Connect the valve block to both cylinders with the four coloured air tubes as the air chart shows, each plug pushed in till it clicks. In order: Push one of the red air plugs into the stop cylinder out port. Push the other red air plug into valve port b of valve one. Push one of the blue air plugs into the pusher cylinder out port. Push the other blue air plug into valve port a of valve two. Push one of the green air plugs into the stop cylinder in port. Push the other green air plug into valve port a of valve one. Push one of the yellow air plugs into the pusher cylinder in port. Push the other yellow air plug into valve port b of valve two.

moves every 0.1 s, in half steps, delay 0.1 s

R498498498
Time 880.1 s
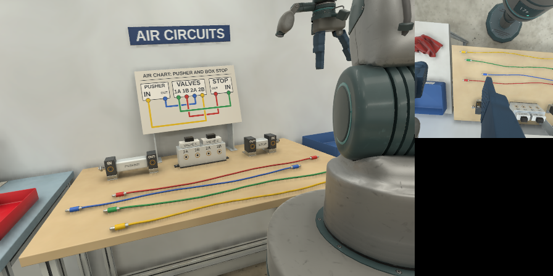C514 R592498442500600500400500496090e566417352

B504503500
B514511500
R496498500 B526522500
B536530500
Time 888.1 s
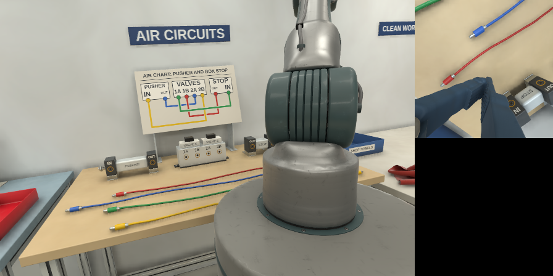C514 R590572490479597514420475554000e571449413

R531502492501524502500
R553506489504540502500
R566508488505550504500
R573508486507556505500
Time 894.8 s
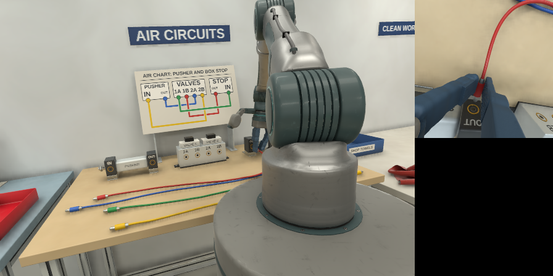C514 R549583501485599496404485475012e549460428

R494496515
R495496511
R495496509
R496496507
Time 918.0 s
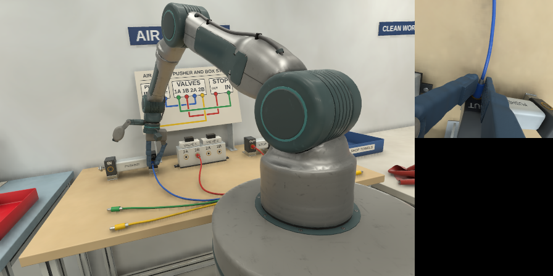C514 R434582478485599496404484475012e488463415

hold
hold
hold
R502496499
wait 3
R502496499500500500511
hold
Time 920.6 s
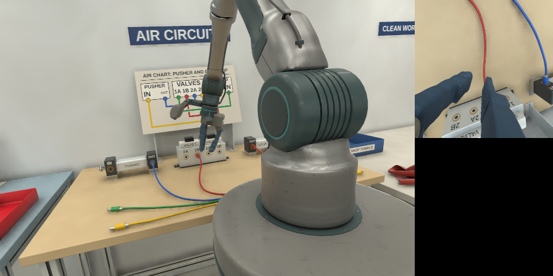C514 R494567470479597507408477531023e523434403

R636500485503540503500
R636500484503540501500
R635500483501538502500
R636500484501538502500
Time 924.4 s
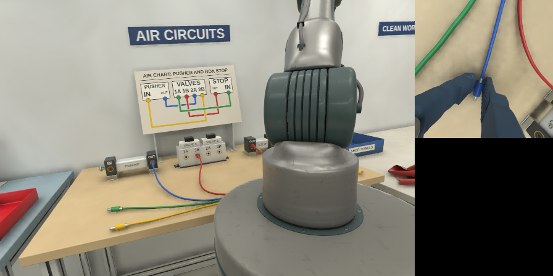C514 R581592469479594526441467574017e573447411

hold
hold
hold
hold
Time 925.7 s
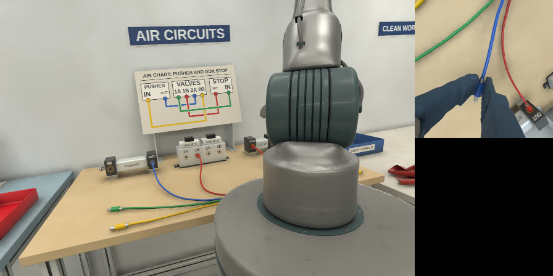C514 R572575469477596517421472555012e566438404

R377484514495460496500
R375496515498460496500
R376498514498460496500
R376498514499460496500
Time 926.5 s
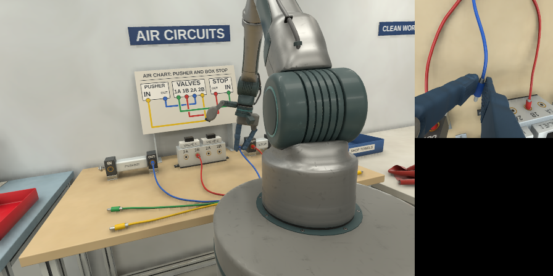C514 R522572476481598501402481503012e538438410

R383510523502462496500
R403526531500468496500
R425540536500476498500
R457542536
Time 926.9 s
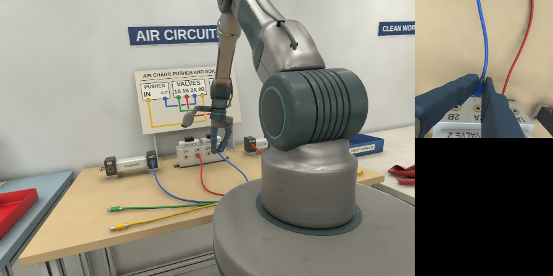C514 R500576482485599496404485478012e524444415

R483532527501496502500
R498516514
hold
hold
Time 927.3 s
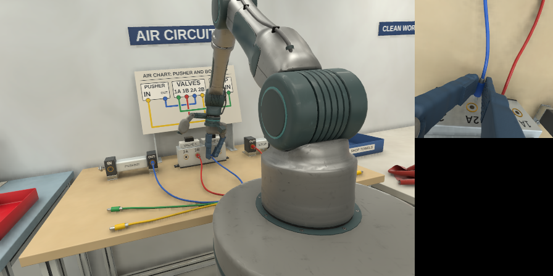C514 R496582487485599496405484475012e520452421

hold
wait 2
R505498497
hold
hold
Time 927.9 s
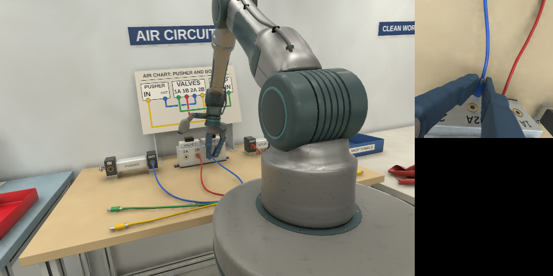C514 R496582487485599496405484475012e521452421

hold
R499496504
R497496512
R496498515
R495498517
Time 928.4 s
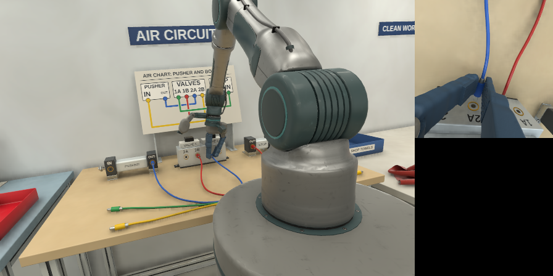C514 R496582488485599496405484475012e521453422

R496498513
R498496514
R499496512
R498496516502500501500
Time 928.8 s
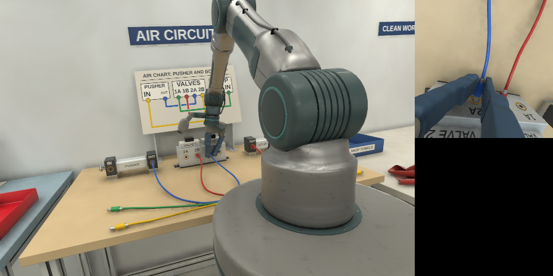C514 R495582491485599495405484475012e520455423

R495496517
R495496517
R496496515
hold
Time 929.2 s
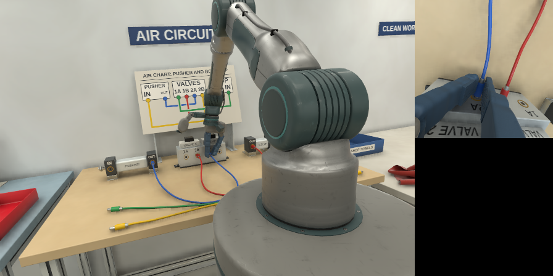C514 R495582493485599495404484475012e520457425

R498496506
R501496498
R502496494
R502496492
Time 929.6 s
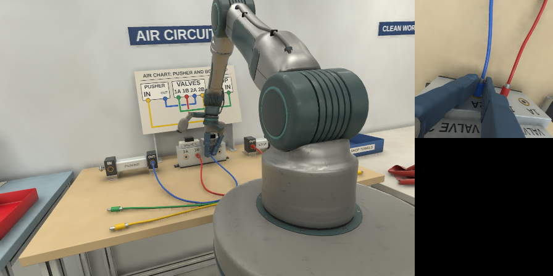C514 R494582494485599496405484475012e520457425

R503496490
hold
hold
R501496496500500500500
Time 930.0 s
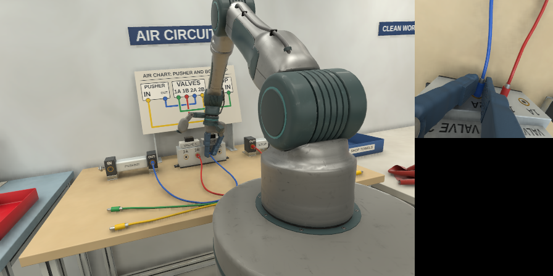C514 R494582494484599497405484475012e520456424

hold
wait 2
R501498498
hold
hold
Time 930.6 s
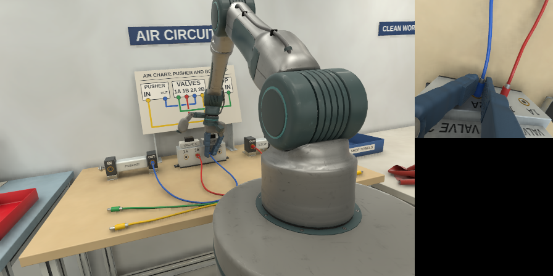C514 R494582494484599497405484475012e520456424

hold
R501498498500500500512
hold
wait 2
R503492497
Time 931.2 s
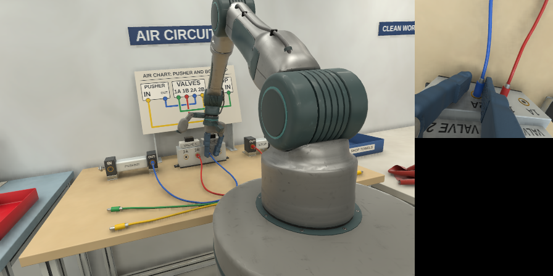C514 R494582494484599497405484475024e520457424

R508472494
R520450489500502500500
R547436480499510502500
R576436471499520502500
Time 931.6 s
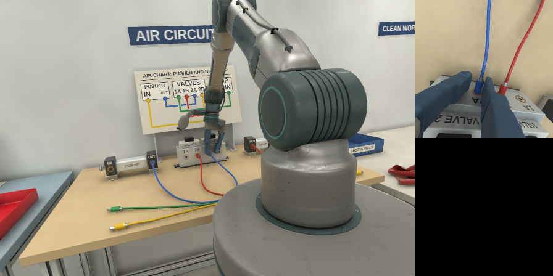C514 R496577493485599497404484475024e521453422

R602452462499532504500
R616470454499540504500
R622486451497544504500
R623494452498546504500
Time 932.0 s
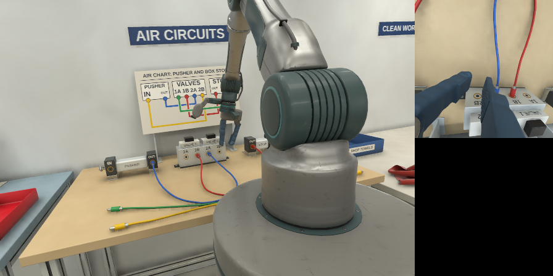C514 R515568486482598500402482495024e532442414

R623500450500546504500
R622500450500544504500
R621498450501544504500
R622500452501546504500
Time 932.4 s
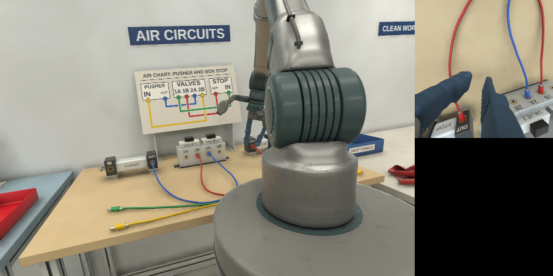C514 R540567476479597506406478527024e545435407

R623500451501546502500
R622500450501544502500
R623500449503544501500
R623500451503544501500
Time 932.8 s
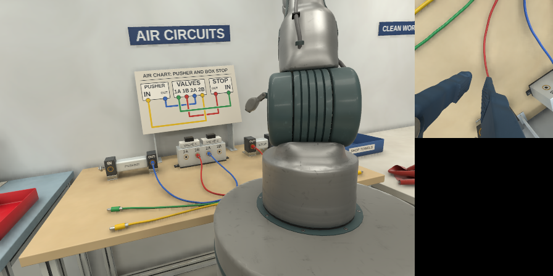C514 R565568466479597514420474555024e558432399

R623500450503546500500
R623500451503546503500
R623502451503544503500
R621506453503544500500
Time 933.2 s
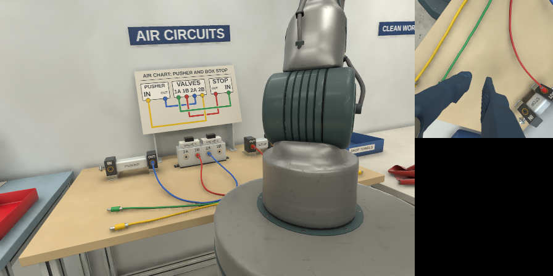C514 R590568456482596523443471577024e570431392

R615512459503544499500
R601520468503544499500
R568530483503536499500
R534532496503526499500
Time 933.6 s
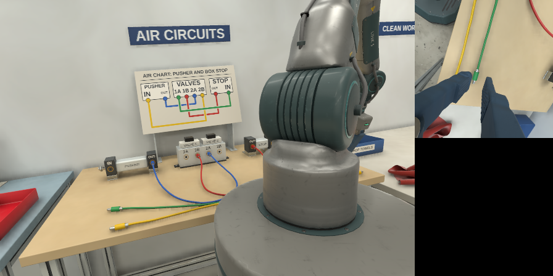C514 R614571448489595530470468590024e581433387

R510520501
R502506501501504496500
hold
hold
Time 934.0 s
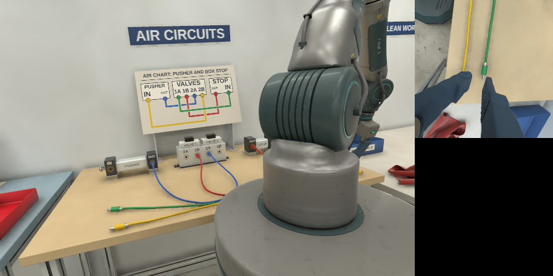C514 R619576448493594532481467592024e585436388

hold
hold
R496498499
R494498499
hold
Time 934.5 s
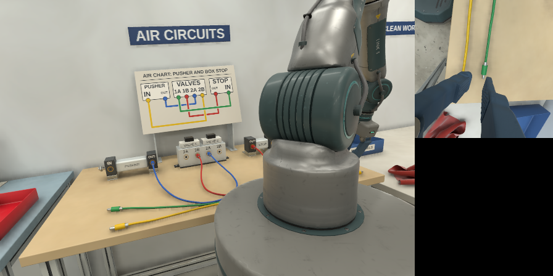C514 R619576448493594532480467592024e584436389

hold
R496498499
R491508504500496500500
R484522508500490500500
R478534513500484500500
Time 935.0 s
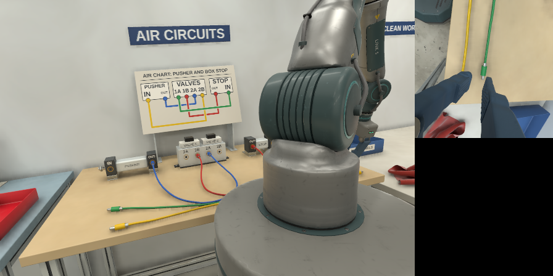C514 R618576448493594532479467592024e584436389

R477540514500480500500
R481542513500482500500
R485540514500488500500
R487534510500494500500
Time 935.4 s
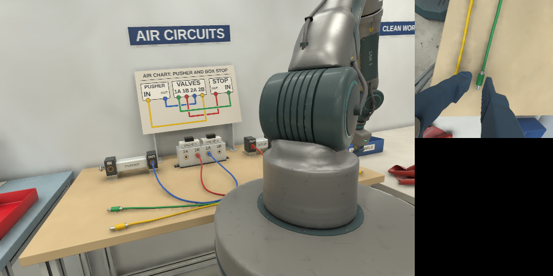C514 R614585451489595531468467589024e587442395

R492526508500498500494
R497514503
R498508499
R498502499
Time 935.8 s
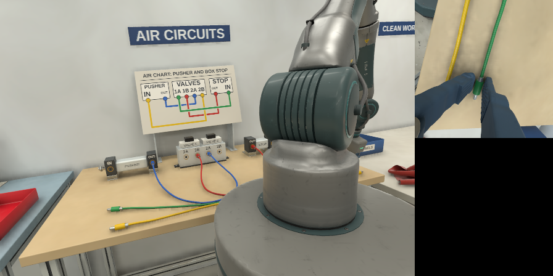C514 R612591453488595530466468588018e589447399

R499502497
R498502499
hold
R496502498
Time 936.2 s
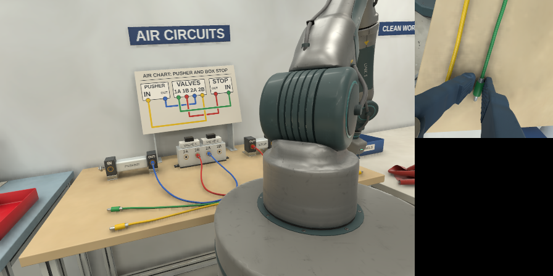C514 R613592453488595530466468588018e589447400

hold
R496502498502500501482
hold
hold
R498500499
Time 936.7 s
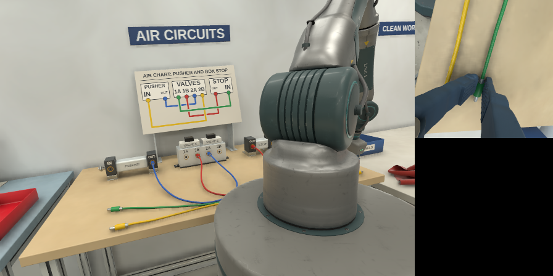C514 R612592453488594531466467588012e589447400

hold
hold
R496482498498488499500
R496462498496474498500
R493434501496460498500
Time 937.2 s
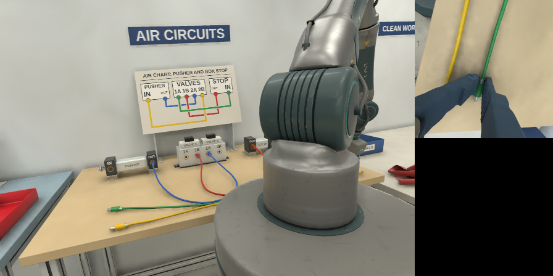C514 R612591453487595530463468587012e589447399

R486418509495450497500
R469418530493442496500
R452432556494442495500
R438458577496442496500
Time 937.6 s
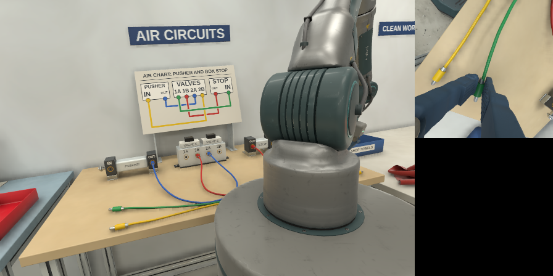C514 R610577456481596521436472571012e583441397

R434478586496442495500
R432492588497440495500
R433496589499442494500
R433498589500442496500
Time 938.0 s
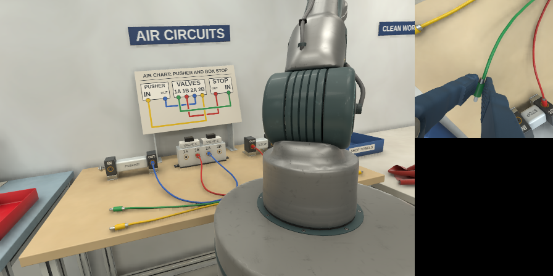C514 R597572473479597509411477540012e575444407

R433500589500442494500
R436506590501442494500
R439516587501446494500
R452530577502456496500
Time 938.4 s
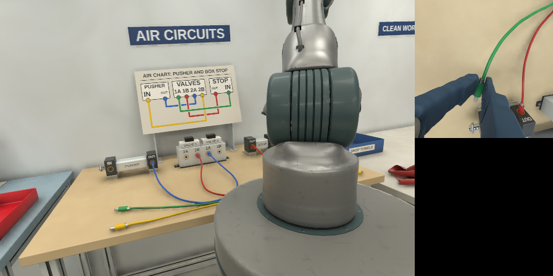C514 R584572492482598499402482500012e567454419

R464538564502466496500
R479536545502482498500
R489528526502494499500
R495514509
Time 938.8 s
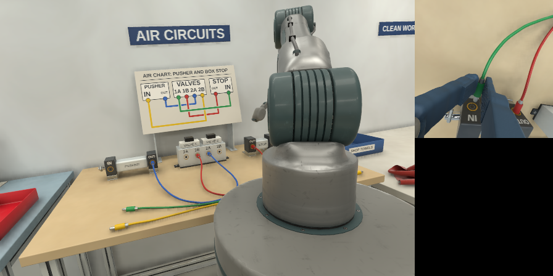C514 R576580506485599495404484475012e563468429

hold
hold
hold
R498498499
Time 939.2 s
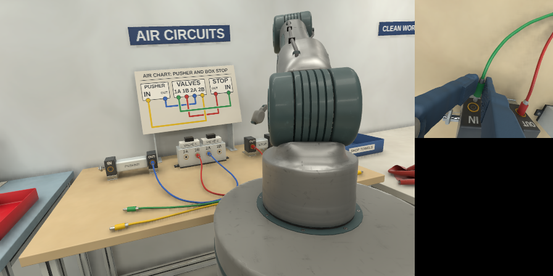C514 R576582508485599496404484475012e563470430

hold
hold
hold
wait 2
R495496503
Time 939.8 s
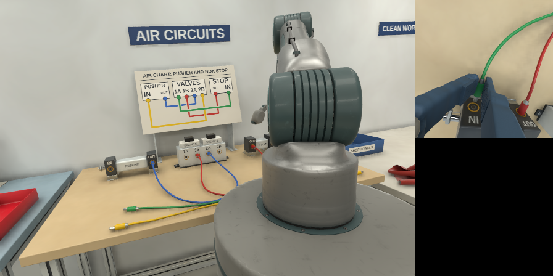C514 R576582508485599496404484475012e563470431

R493496509
R492498512
R494498515
R494498513
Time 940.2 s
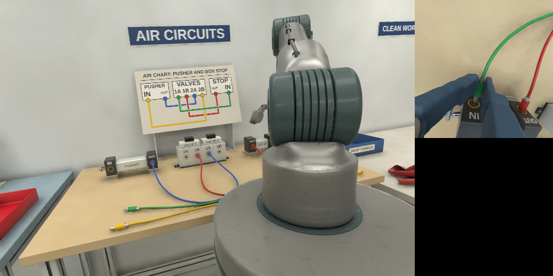C514 R575582510485599496404484475012e562472432

R495496511
R495496511
R494496515
R493496517
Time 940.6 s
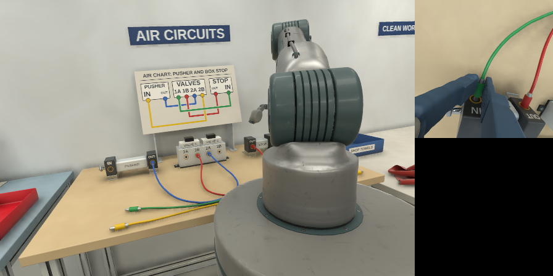C514 R575582513485599495404484475012e562475433

R493496517
R494496515
hold
R496496505
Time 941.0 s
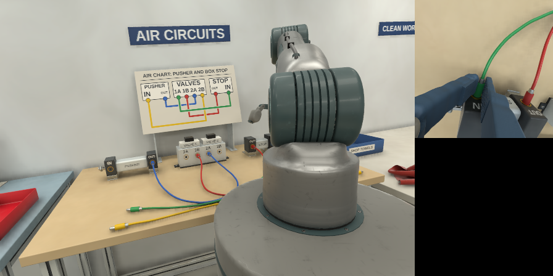C514 R574582515485599495404484475012e562478434

R499496498
R498496493
R498496491
R498496491
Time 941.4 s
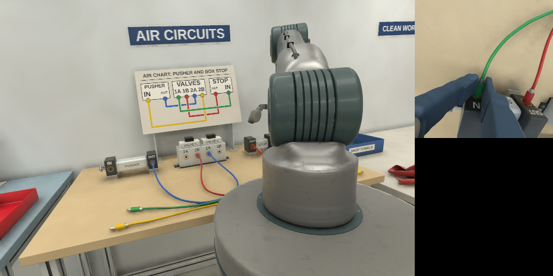C514 R574582515485599496404484475012e562477434

hold
hold
R499496496500500500500
hold
hold
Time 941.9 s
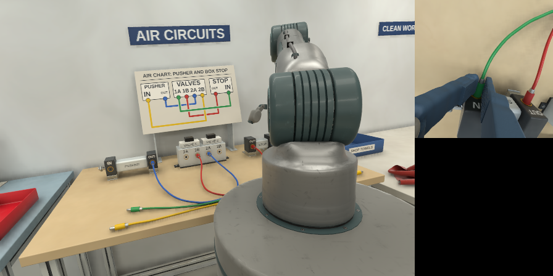C514 R574582515485599496404484475012e562476434

hold
R499496498
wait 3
R499498498500500500512
hold
hold
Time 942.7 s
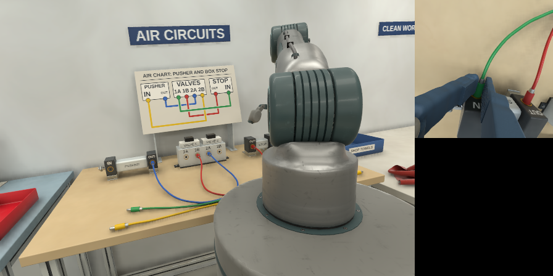C514 R574582515485599496404484475012e562476434

hold
R499492496
R500472494
R496448486500498500500
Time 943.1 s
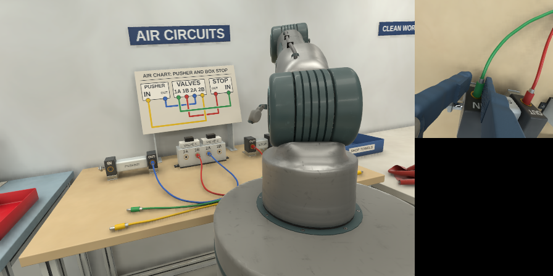C514 R574582515485599496404484475024e562476434

R467432468500492500500
R433434450499486502500
R403450435499478502500
R391472428497470503500
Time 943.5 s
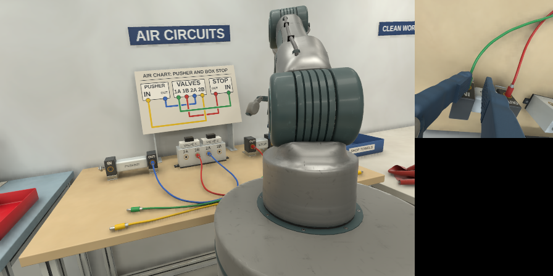C514 R568571509484599496406484470024e558464429

R385490424497466503500
R385496424497466503500
R384498421496468503500
R383498422497468505500
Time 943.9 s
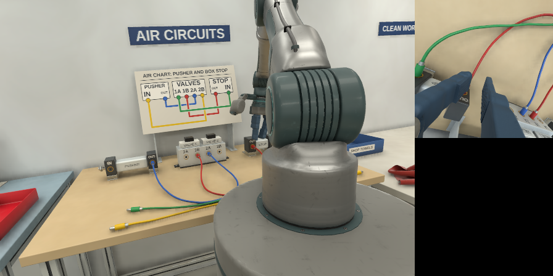C514 R546567495484598491415482450024e547450421

R383498422497468505500
R385498423496468505500
R384500423495466503500
R386500422496466504500
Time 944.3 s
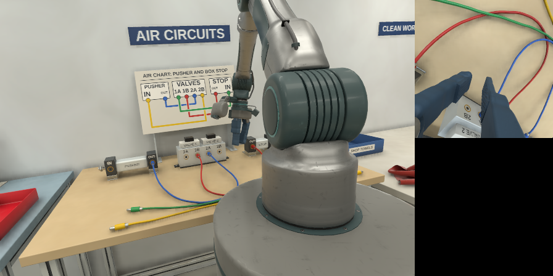C514 R522567479485598486429480433024e535443415

R385498423496468504500
R388498423495468504500
R387498423495468503500
R386500422495468503500
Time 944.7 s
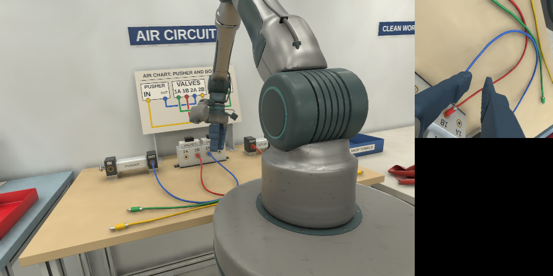C514 R498568464487597480447477419024e522439409

R386500423495466503500
R387498425496466502500
R388498424497468503500
R389498423495468504500
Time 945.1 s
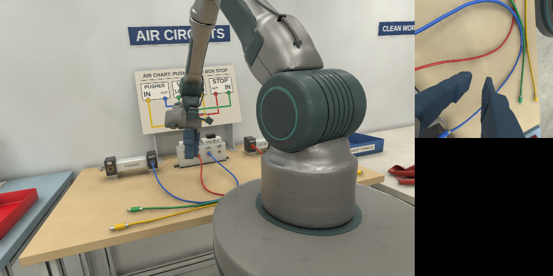C514 R475568449492597475468474409024e509438403

R389500424495468503500
R387500425494468501500
R388502423494468501500
R390504425496466502500
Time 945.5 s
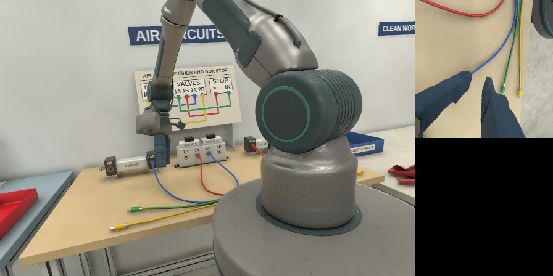C514 R452568433498596472489471405024e495440397

R398512426496466502500
R413520432496470502500
R443530448496476502500
R473530467498482502500
